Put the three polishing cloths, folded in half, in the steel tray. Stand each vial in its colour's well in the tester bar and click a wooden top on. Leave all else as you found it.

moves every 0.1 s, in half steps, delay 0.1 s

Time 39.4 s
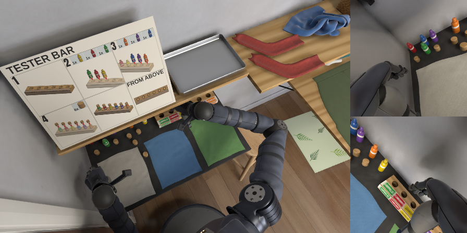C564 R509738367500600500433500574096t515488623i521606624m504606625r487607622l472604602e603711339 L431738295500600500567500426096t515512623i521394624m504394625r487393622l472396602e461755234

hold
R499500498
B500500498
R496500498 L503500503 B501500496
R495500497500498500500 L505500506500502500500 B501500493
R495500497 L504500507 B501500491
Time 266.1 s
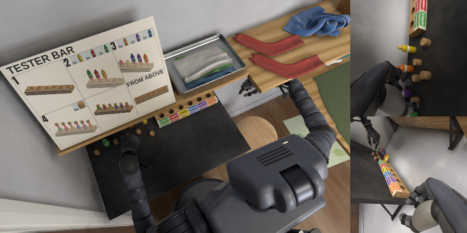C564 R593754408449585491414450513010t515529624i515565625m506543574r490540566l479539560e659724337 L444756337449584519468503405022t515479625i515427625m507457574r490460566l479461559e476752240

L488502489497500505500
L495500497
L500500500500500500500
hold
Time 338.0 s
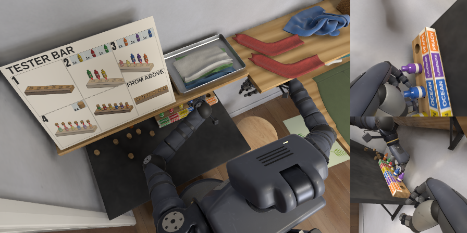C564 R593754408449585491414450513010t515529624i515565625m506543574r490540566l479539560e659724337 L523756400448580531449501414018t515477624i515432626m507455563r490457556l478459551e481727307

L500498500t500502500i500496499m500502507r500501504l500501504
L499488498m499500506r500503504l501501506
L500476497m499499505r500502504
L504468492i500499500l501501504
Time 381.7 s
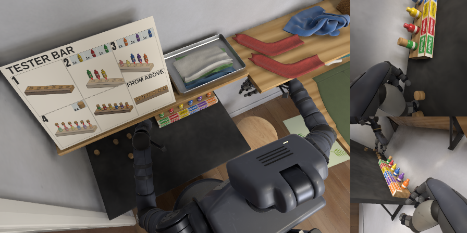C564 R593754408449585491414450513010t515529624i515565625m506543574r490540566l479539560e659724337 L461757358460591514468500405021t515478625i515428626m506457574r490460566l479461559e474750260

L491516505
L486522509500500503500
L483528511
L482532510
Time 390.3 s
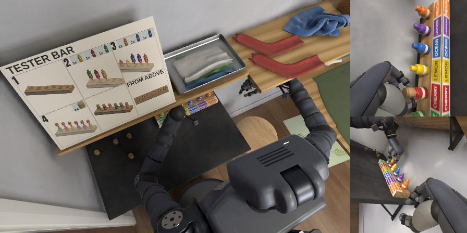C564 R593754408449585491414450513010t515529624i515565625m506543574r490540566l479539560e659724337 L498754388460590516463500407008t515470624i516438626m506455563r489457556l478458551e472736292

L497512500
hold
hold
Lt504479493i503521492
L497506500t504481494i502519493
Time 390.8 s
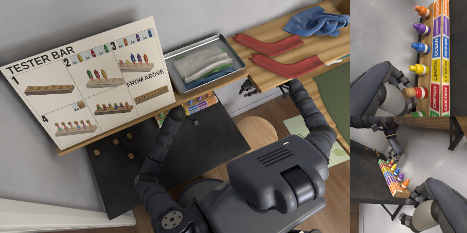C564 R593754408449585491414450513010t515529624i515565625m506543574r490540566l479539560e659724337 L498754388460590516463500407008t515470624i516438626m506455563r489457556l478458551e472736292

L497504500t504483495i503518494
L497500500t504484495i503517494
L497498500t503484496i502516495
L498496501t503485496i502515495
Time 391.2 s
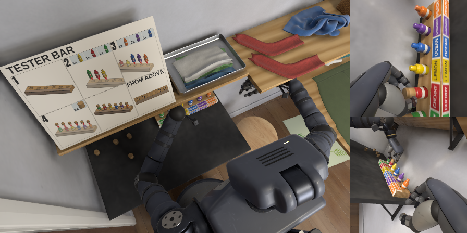C564 R593754408449585491414450513010t515529624i515565625m506543574r490540566l479539560e659724337 L498754388460590516463500407008t516470624i516438626m506455563r489457556l478458551e472736292

L500494500t502485496
hold
hold
Lt500486496
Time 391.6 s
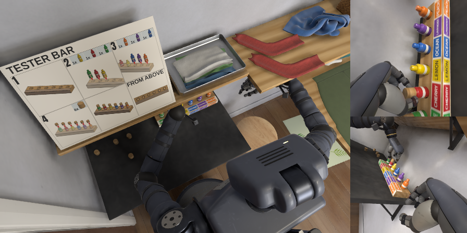C564 R593754408449585491414450513010t515529624i515565625m506543574r490540566l479539560e659724337 L498753388460590516463500407008t517470624i515438626m506455563r489457556l478458551e472736293

hold
hold
hold
hold
L500502500
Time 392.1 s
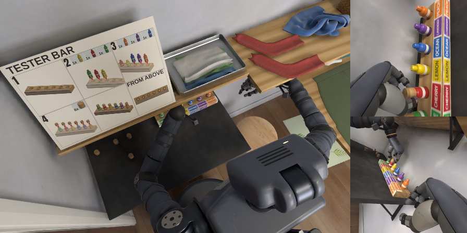C564 R593754408449585491414450513010t515529624i515565625m506543574r490540566l479539560e659724337 L498753388460590516463500407008t517470624i515438626m506455563r489457556l478458551e472736293

L500504500
hold
L499502498
hold
hold
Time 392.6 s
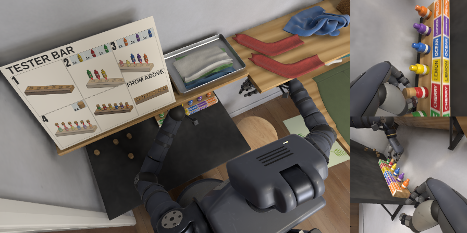C564 R593754408449585491414450513010t515529624i515565625m506543574r490540566l479539560e659724337 L498753388460590516463500407008t517470624i515438626m506455563r489457556l478458551e472736292

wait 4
Lt499486496
hold
hold
Lt501491498i502510497
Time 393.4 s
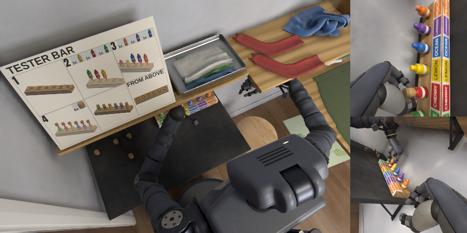C564 R593754408449585491414450513010t515529624i515565625m506543574r490540566l479539560e659724337 L498754388460590516463500407008t515470624i515438626m506455563r489457556l478458551e472736292

Lt501498500i501502500
Lt501501500i500499500
Lt500502500i499498500
L498502501t500503500i499497500
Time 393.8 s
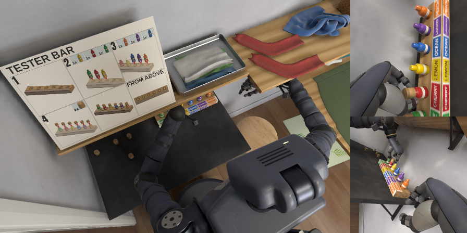C564 R593754408449585491414450513010t515529624i515565625m506543574r490540566l479539560e659724337 L498754388460590516463500407011t516472625i515436626m506455563r489457556l478458551e472736292

Lt500505500i500494500m500500501r500501501l500500501
Lt500506500i500492500m500501505r500502504l500501504
Lt500504500m500501504r500501503l500501503
Lm500501507r500501506l501502505
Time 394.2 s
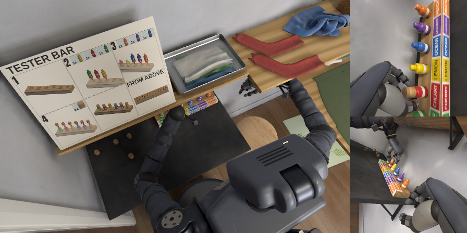C564 R593754408449585491414450513010t515529624i515565625m506543574r490540566l479539560e659724337 L497754388460590516463500407021t515478625i515428626m506456566r490459559l478459554e472736292

Lm500500506l501500503
Lm500500506r500500504l500500503
Li500501499m500500502l500500502
Lm500500502r500500502
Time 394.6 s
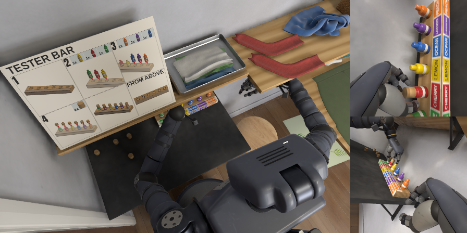C564 R593754408449585491414450513010t515529624i515565625m506543574r490540566l479539560e659724337 L497754388460590516463500407021t515479625i515428625m506457574r490459565l478460558e472736292

hold
Ll501500501
Lr500501501
hold
Ll500501501
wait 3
L500498500
hold
hold
L509488495
L518476490
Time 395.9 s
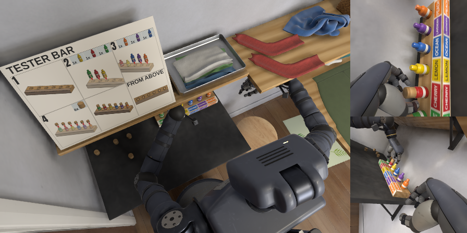C564 R593754408449585491414450513010t515529624i515565625m506543574r490540566l479539560e659724337 L498753388460590515463500407021t515479625i515428625m506457574r490460566l478461560e473736293

L526468481
L528468474
L510484463
L487504451
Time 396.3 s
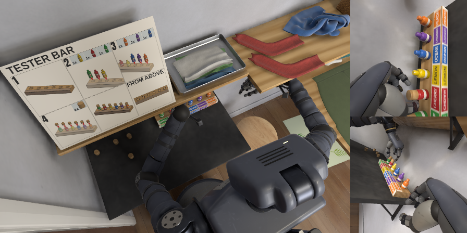C564 R593754408449585491414450513010t515529624i515565625m506543574r490540566l479539560e659724337 L502747384460590516463500407021t515479625i515428625m506457574r490460566l478461560e474736293

L473514447
L472516448
L476514452
L480512457
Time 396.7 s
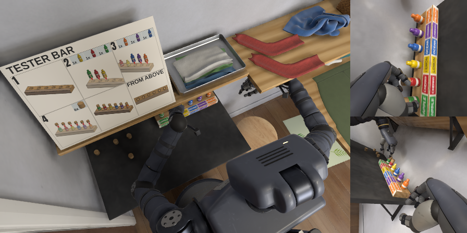C564 R593754408449585491414450513010t515529624i515565625m506543574r490540566l479539560e659724337 L498749373460590516463500407021t515479625i515428625m506457574r490460566l478461560e469739284

L485510466
L488508476
L493504488
hold
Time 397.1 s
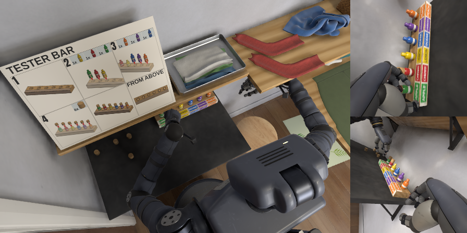C564 R593754408449585491414450513010t515529624i515565625m506543574r490540566l479539560e659724337 L494752365460590516463500407021t515479625i515428625m506457574r490460566l478461560e465741275

hold
hold
L494500500
L482500500499500498500e499504490
L463502497e503510482
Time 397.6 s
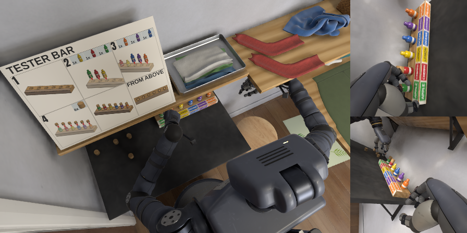C564 R593754408449585491414450513010t515529624i515565625m506543574r490540566l479539560e659724337 L494752365460590516463500407021t515479625i515428625m506457574r490460566l478461560e464741275

L445502494500500497500e505514472
L427504488499498496500e509516464
L411508481e511518457
L403512474500496500500e511518454
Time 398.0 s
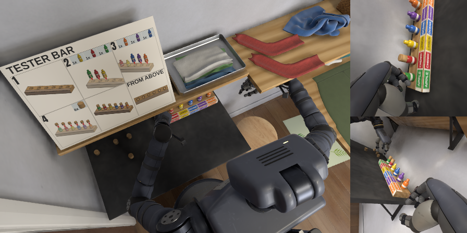C564 R593754408449585491414450513010t515529624i515565625m506543574r490540566l479539560e659724337 L480752363463592514464500407021t515479625i515428625m506457574r490460566l478461560e466745267

L402514467e510516453
L405514462501496502500e511514454
L417512460501496504500e511512460
L434510464501496504500e508508470
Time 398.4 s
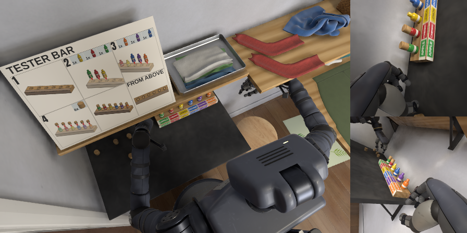C564 R593754408449585491414450513010t515529624i515565625m506543574r490540566l479539560e659724337 L461755357462592514466501406021t515479625i515428625m506457574r490460566l478461560e468747259

L455506475e506504479
L477504488500498503500
hold
hold
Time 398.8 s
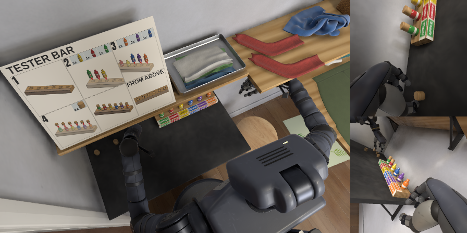C564 R593754408449585491414450513010t515529624i515565625m506543574r490540566l479539560e659724337 L450757351460591514468500405021t515479625i515428625m506457574r490460566l478461560e469748254

hold
L497506503
L491514505
L486522509
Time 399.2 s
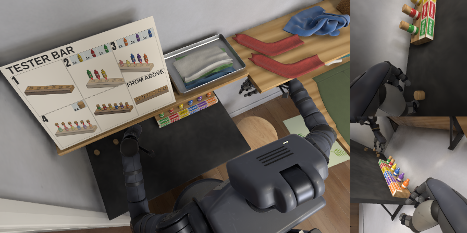C564 R593754408449585491414450513010t515529624i515565625m506543574r490540566l479539560e659724337 L449758352460591514468500405021t515479625i515428625m506457574r490460566l478461560e469748254

L483528511
L485532510
L486530509
L490524506
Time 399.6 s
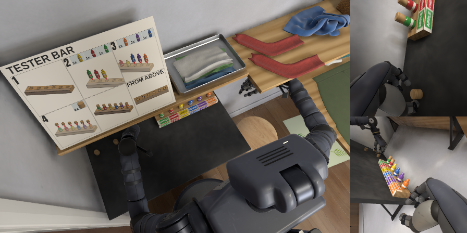C564 R593754408449585491414450513010t515529624i515565625m506543574r490540566l479539560e659724337 L446764354460591514468500405021t515479625i515428625m506457574r490460566l478461560e469748254

L494516502
L497508500
hold
hold
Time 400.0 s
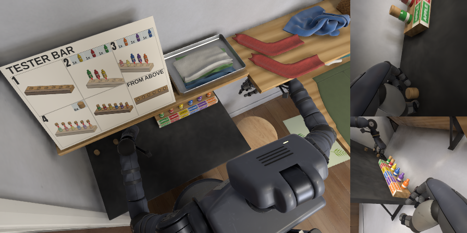C564 R593754408449585491414450513010t515529624i515565625m506543574r490540566l479539560e659724337 L445767355460591514468500405021t515479625i515428625m506457574r490460566l478461560e469749253

Lt500495500i500503500
Li500504500
Lt500495500
L500500500499500498500t500495500i500504500
Lt500495500i500504500
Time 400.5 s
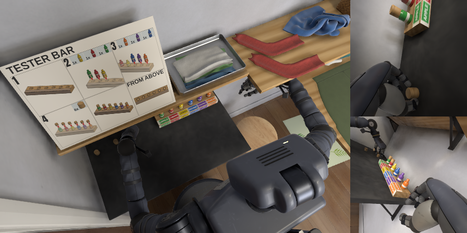C564 R593754408449585491414450513010t515529624i515565625m506543574r490540566l479539560e659724337 L445767355460591514468500405014t516473625i515432625m507457574r490460566l478461560e469748254

L500500500500500500500t500495500i500504500
Lt499496500i500504500
Lt499498499i500502499
Lt500494498i501506498m500500498r500500498l501499498
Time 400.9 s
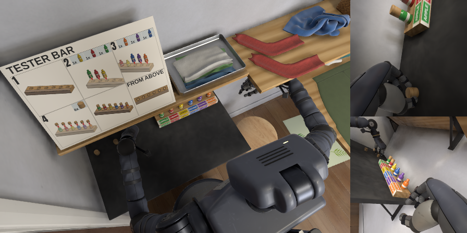C564 R593754408449585491414450513010t515529624i515565625m506543574r490540566l479539560e659724337 L445767355460591513468500405009t515469625i515434626m507457574r490460566l478461560e469748254

Lt501490497i501509498m500500497r500500497
Li501509498m500500497l501499497
Li501509498m500500497r500500497
Lt501491497m500500497r500500497l501500498
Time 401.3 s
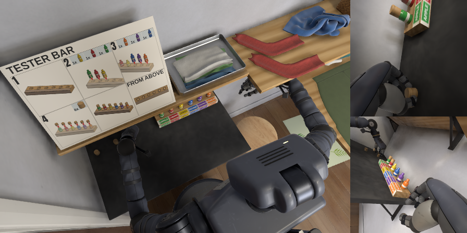C564 R593754408449585491414450513010t515529624i515565625m506543574r490540566l479539560e659724337 L445767355460591513468500405006t515468624i515436625m507457571r490460564l479460558e469748254

Lt501490497m500500497r500500497l500500498
Lt501492498i501507498m500500497r500500497l500500498
Lt501496499i501504499m500500497r500499497l500500498
Ll500499498
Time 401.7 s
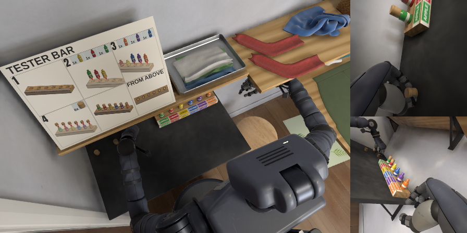C564 R593754408449585491414450513010t515529624i515565625m506543574r490540566l479539560e659724337 L445767355460591513468500405006t515468624i515436625m507456567r490460559l479460554e469748254

L500496500i500504499r500498499
L502484499t500496499r500499500
L507468499
L521460500
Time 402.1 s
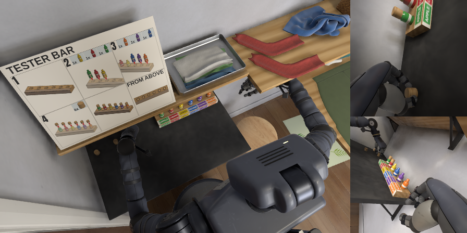C564 R593754408449585491414450513010t515529624i515565625m506543574r490540566l479539560e659724337 L445765354460591513468500405007t516468624i515436625m507456566r490458558l478459553e469748254

L536462506500502500500m500500501r500500501l501500501
L551468512500504500500e516506526
L561476517500504500500
L567480517500504500500
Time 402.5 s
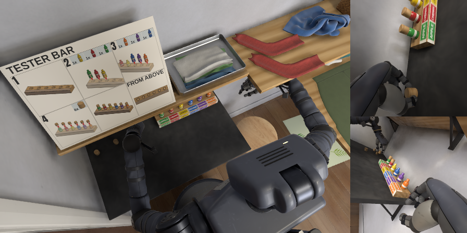C564 R593754408449585491414450513010t515529624i515565625m506543574r490540566l479539560e659724337 L456756357460591514466500406007t516468624i515436625m507457566r490459559l479459554e471749259

L567480517
L564480517499504498500
L565482519
L566482520500504500500e506494529
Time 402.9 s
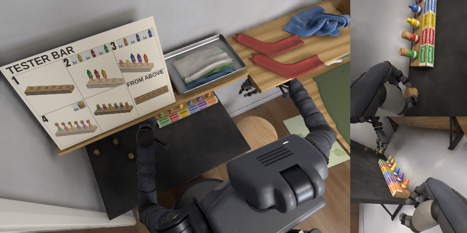C564 R593754408449585491414450513010t515529624i515565625m506543574r490540566l479539560e659724337 L469753360461591515463500407007t516468624i515436625m507457566r490458559l479459554e475750264

L565484521500504500500e496490529
L562488527500504500500e489486533
L563492531e482480538
L561492532500504500500e478476542
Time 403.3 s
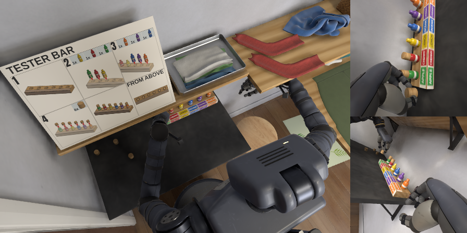C564 R593754408449585491414450513010t515529624i515565625m506543574r490540566l479539560e659724337 L483749366461591516461499408007t516468624i515436625m507457566r490458559l479459554e475748271

L561492532e479474544
L561492532500504497500e482470547
L561492532500504497500e486468548
L561492532500504500500i501505499e497470549
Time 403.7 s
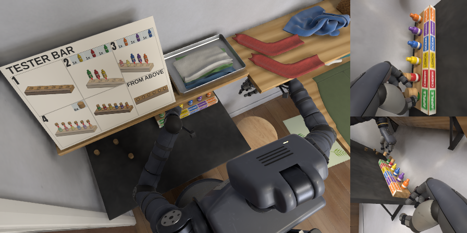C564 R593754408449585491414450513010t515529624i515565625m506543574r490540566l479539560e659724337 L497748373462591517459499409007t516468624i515436625m507457566r490458559l479459554e471742282

L558492535500504500500e519480547
L549494543e532486544
L537496550
L521498553
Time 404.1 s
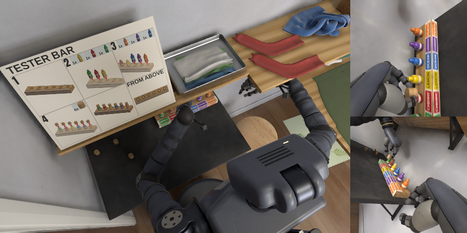C564 R593754408449585491414450513010t515529624i515565625m506543574r490540566l479539560e659724337 L510746383462591517457499410007t516468624i515436625m507456566r490458559l479459554e476735295

L510500552502502499500t501494499i501507498r500500499
L501500541t501493499i501508498m500499499r500499498l500500499
L496502527t501492498i501509498m500499498l500500498
L496500514t500493498i500507498m500499498r500499498
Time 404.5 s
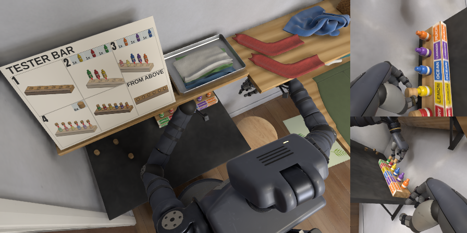C564 R593754408449585491414450513010t515529624i515565625m506543574r490540566l479539560e659724337 L511747393462591518456499410007t516468624i516436625m507456565r490458558l479459553e479732301

L498500504i501507498m500499498l500499499
Lt500495499i501505499
Lt500496499i500504499m500500501r500500501l500500501
Li500504499
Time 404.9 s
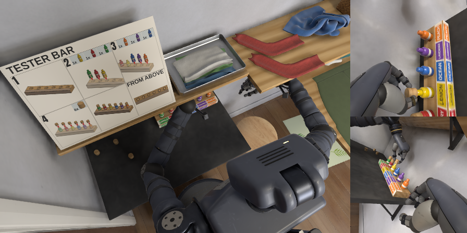C564 R593754408449585491414450513010t515529624i515565625m506543574r490540566l479539560e659724337 L511747393462591518456500410008t515468624i515436625m507455564r490457557l478458552e479732301

L500502500m500501502r500501502
L500504500m500501502l501501501
L500508500
L500510500
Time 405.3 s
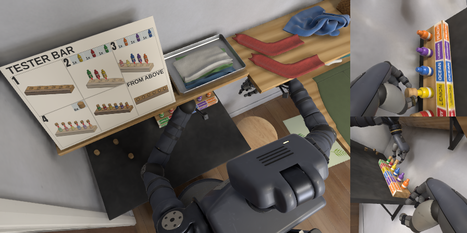C564 R593754408449585491414450513010t515529624i515565625m506543574r490540566l479539560e659724337 L511747393462591518456500410007t515468624i515436625m507456566r490458559l479459553e479732301

L500510500
L500510500
L500508500
L500506500
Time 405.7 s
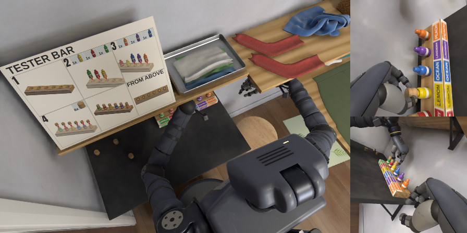C564 R593754408449585491414450513010t515529624i515565625m506543574r490540566l479539560e659724337 L511750393462591518456500410007t515468624i515436625m507456566r490458559l479460554e479733300

hold
hold
hold
L499502498t501492498i502509498
L499504498t501491497i502510497m499499498r499499498l500499499
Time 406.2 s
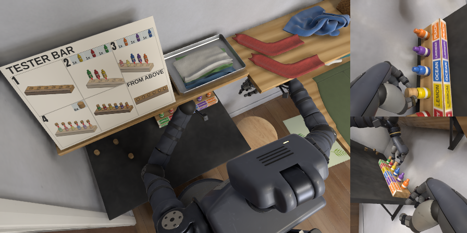C564 R593754408449585491414450513010t515529624i515565625m506543574r490540566l479539560e659724337 L511750393462591518456500410007t515468624i515436625m507456566r490458559l479460554e479733300

L500506500t501490497i501510497l500499498
L500508500m500499498r500499498
L500508500m500500498r500499498
L500512500t501489497i502510497
